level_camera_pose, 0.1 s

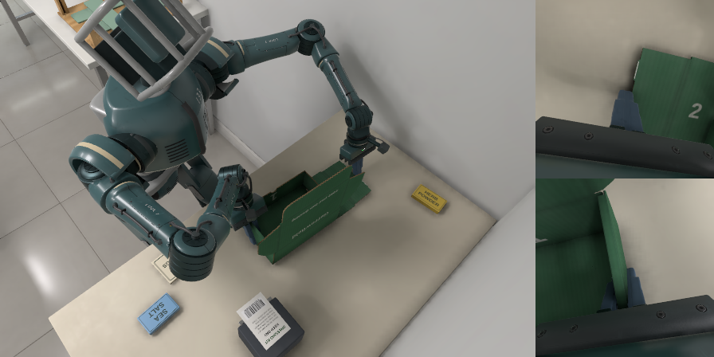R -7 1023 502, 30 86 -41, -80 -1 -61, 9. L 316 1023 742, 16 97 -21, -79 0 -61, 0. Base. Camera 1046, 2 82 57, 100 -3 0
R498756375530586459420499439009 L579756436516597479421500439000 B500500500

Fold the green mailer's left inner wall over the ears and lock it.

R498757375530585457420497439001 L578752435505596471419487442000
